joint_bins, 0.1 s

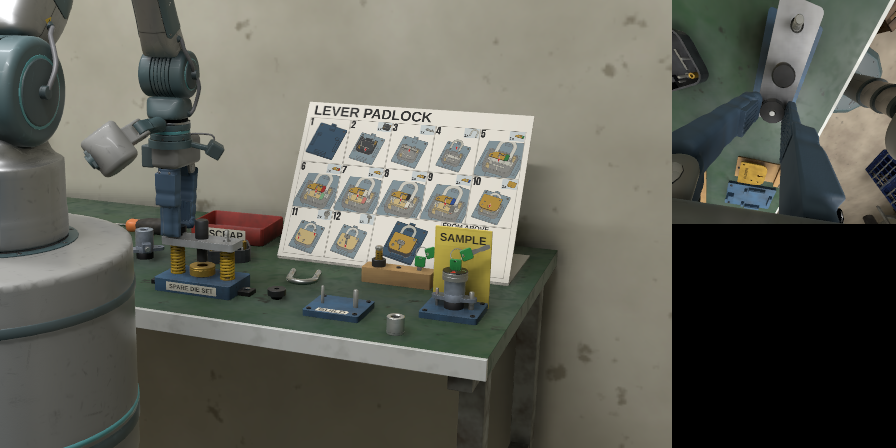R joints -16 37 119 0 24 -86, 476 129 100, -1 0 -100, -98 -20 1, 28. Torso joints 248. Base. Camera -743 -943 518, 82 51 -25, 53 -85 1

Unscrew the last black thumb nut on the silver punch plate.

128 127 129 125 126 116 52 128 128 128 128
